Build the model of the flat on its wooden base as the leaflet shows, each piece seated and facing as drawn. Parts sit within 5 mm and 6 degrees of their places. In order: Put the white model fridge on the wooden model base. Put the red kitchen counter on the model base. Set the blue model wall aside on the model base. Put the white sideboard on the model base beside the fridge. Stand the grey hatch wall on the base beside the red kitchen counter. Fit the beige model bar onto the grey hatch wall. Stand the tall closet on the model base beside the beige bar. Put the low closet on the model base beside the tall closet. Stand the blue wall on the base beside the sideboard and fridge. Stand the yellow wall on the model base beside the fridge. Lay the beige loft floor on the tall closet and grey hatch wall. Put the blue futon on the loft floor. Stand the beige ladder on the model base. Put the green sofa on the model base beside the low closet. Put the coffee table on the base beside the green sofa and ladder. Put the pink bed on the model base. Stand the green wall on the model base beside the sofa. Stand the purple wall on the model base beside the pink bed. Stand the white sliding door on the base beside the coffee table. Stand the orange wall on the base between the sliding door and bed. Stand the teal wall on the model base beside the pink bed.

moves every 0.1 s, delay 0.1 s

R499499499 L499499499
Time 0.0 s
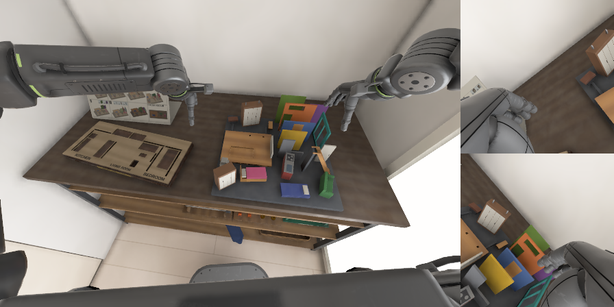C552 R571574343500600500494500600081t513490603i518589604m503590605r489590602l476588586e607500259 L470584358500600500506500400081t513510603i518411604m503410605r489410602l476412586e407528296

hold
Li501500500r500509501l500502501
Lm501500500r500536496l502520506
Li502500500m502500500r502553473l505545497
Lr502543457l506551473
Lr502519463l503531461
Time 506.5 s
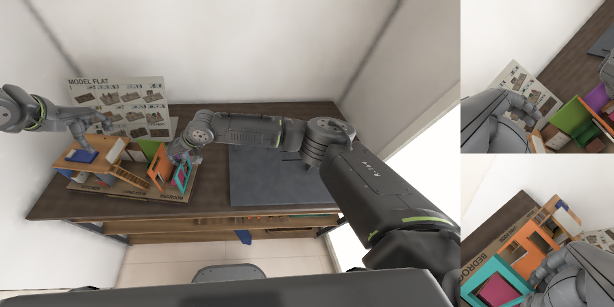C552 R457620335497600504401496511001t513534604i520547605m505547605r492536547l482535543e553571314 L417578325500600500489500401060t513497605i520425605m505425605r492467556l482467550e371547241

hold
R501502499
R501505499
R501509499
R501511499
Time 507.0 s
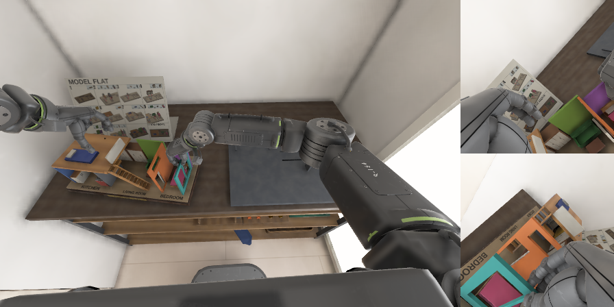C552 R457621335497600504401496511001t513534604i520547605m505547605r492536547l482535543e553571314 L417578325500600500489500401060t513497605i520425605m505425605r492467556l482467550e371547241

hold
R501505499
hold
R501500499501500500500
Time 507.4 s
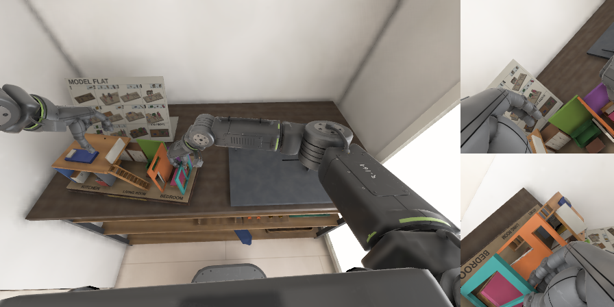C552 R457624335497600504401496511001t513534604i520547605m505547605r492536547l482535543e553573314 L417578325500600500489500401060t513497605i520425605m505425605r492467556l482467550e371547241

hold
R501500499
hold
Rt501513495i499493497m500493497
Rt500504499i500498499m500498499
Rt500499500i500501500m500501500
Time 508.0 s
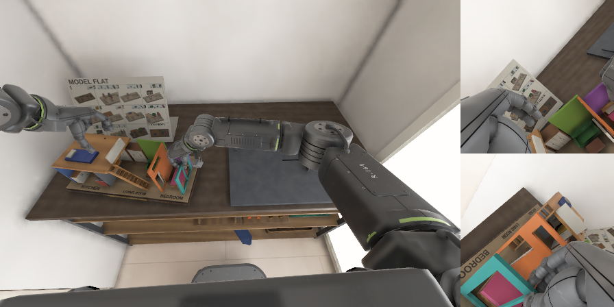C552 R457624335497600505401496511002t512533605i520547605m505547605r492536547l482535543e553573314 L417578325500600500489500401060t513497605i520425605m505425605r492467556l482467550e371547241

Rt500499500i500501500
Rt500499500i500502500m500502500
Rt500498500i500502500m500503500
Rt500493499i500506500m500505500r500499501l500500501
Rl501498502
Rt500496500i500502500r500498505l500499503
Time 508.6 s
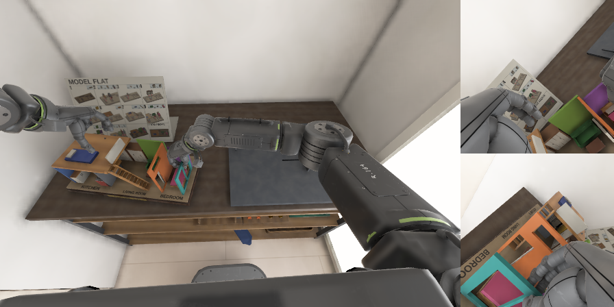C552 R457624335497600505401496511012t512528604i520552605m505552605r492535547l482535543e553573313 L417578325500600500489500401060t513497605i520425605m505425605r492467556l482467550e371547241

Rr500499504
R501498499l500500505
R501492499r500500502
R502482499
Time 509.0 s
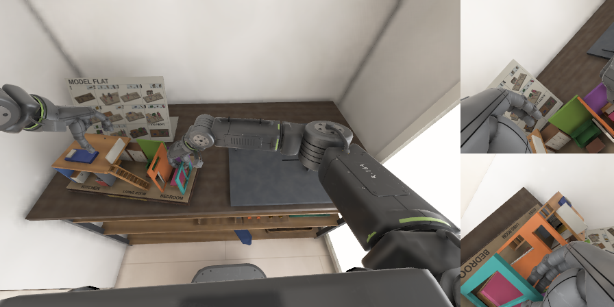C552 R457624335497600505401496511016t512525605i520553605m505554605r492534552l482533547e553573313 L417578325500600500489500401060t513497605i520425605m505425605r492467556l482467550e371547241

R505468499500501500500r500500502
R511458499500503500500t500497500i500503501m500502500
R528458498499508500500t500492500i500509501m500508500r500500502e530477503
R546464499499514500500t500487500i500514500m500513500e544479500
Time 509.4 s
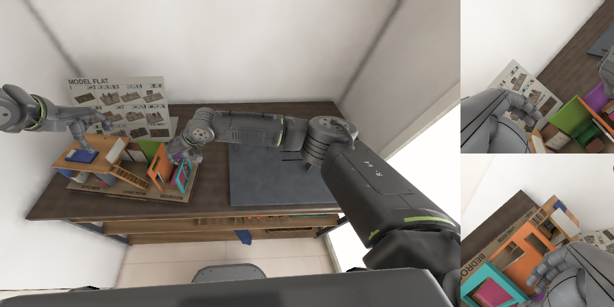C552 R458616335497600505401496512017t512525605i520554605m505554605r492534554l482533549e555569314 L417578325500600500489500401060t513497605i520425605m505425605r492467556l482467550e371547241

R561471498499518500500t500483500i500516500m500517500e556482495
R568476498499520500500t500482500i500517500m500517500e563486489
R570478498499521500500t500482500i500517500m500518500e564488484
R571479498498521499500t501482498i500516498m500517499e562487480
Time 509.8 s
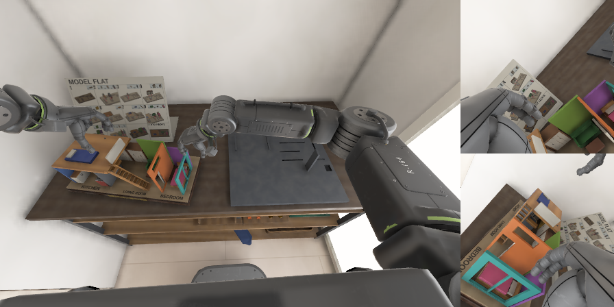C552 R473606335497600505404496528053t512507605i520572606m505572606r492534555l482533549e570563314 L417578325500600500489500401060t513497605i520425605m505425605r492467556l482467550e371547241

R571479498498522499500e560487476
R571479498498522499500i500506499m500506500e558487472
R571479498498522499500e555485469
R572480498498521499500
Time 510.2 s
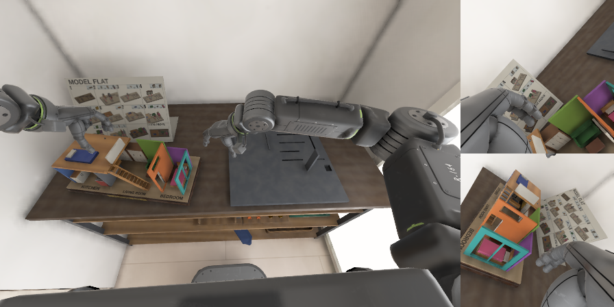C552 R494600335498600504413497549081t513490603i520589604m505589605r492534555l482533549e589559307 L417578325500600500489500401060t513497605i520425605m505425605r492467556l482467550e371547241

R572479498499521499500
R572479499499521500500
R571479498498522500500
R571479498498522500500
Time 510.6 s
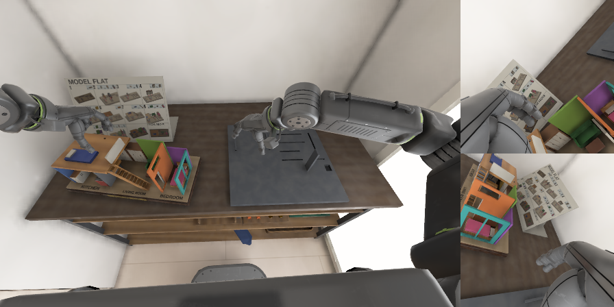C552 R516593335499600503426497568081t513489603i520589604m505590606r492534555l482533549e605555295 L417578325500600500489500401060t513497605i520425605m505425605r492467556l482467550e371547241

R571479498498522499500
R571479499499522499500
R571480498499522499500
R571480498499521500500
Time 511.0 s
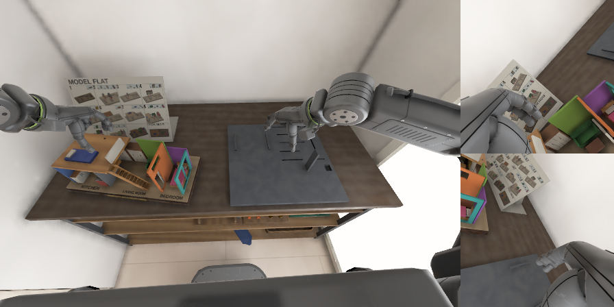C552 R537587335500600502444498583081t513489603i520589604m505590606r492534555l482533549e618552280 L417578325500600500489500401060t513497605i520425605m505425605r492467556l482467550e370547241

R571480498498521500500
R568480498498520500500
R560482499499518500500
R549486499499515500500
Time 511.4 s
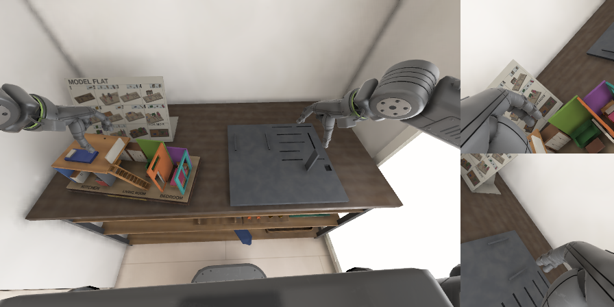C552 R559581335500600501464499593081t513489603i520589604m505590606r492534555l482533549e625550265 L417578325500600500489500401060t513497605i520425605m505425605r492467556l482467550e370547241

R532490499499510499500
hold
hold
R502499499500501500500
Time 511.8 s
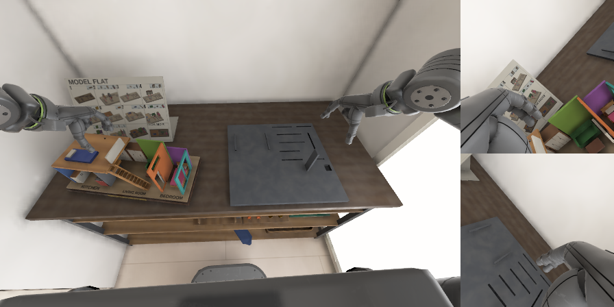C552 R571577335500600499476500597081t513489603i520589604m505590606r492534555l482533549e627549258 L417578325500600500489500401060t513497605i520425605m505425605r492467556l482467550e370547242

hold
hold
hold
hold
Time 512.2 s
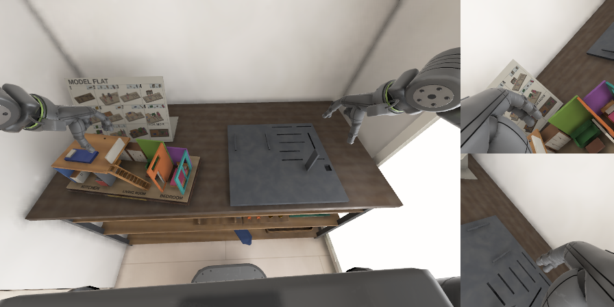C552 R571577335500600499477500597081t513489603i520589604m505590606r492534555l482533549e627549258 L417578325500600500489500401060t513497605i520425605m505425605r492467556l482467550e370547241

hold
hold
hold
hold
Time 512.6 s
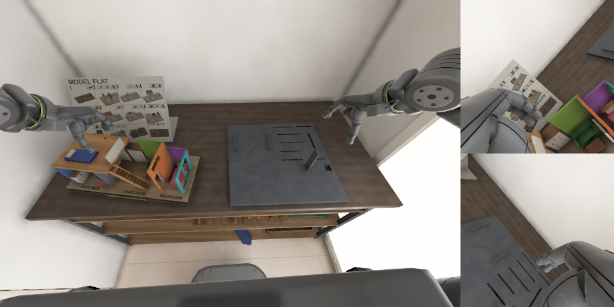C552 R571577335500600499477500597081t513489603i520589604m505590606r492534555l482533549e627549258 L417578325500600500489500401060t513497605i520425605m505425605r492467556l482467550e370547241

hold
hold
hold
hold
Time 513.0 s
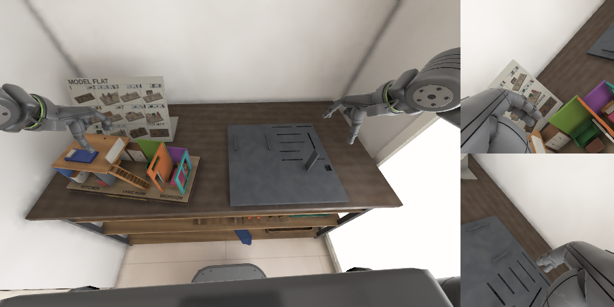C552 R571577335500600499477500597081t513489603i520589604m505590606r492534555l482533549e627549258 L417578325500600500489500401060t513497605i520425605m505425605r492467556l482467550e370547241

done
